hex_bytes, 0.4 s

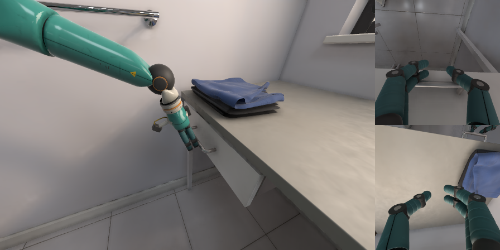R 269 -34 183, 7 97 21, -49 -15 86, 24, tips 0 -21 145, 12 20 146, -12 20 146. L 5 287 357, 31 94 13, -36 -1 93, 34, tips 0 26 146, 12 -25 147, -12 -25 147. Base. Head 14 32. Camera 981, 0 52 85, 100 0 0

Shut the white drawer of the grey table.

800800800800800800CE48008008008008008008008008007C67FB81B800800800BBB8008008008008008008007F17F1800800800800800
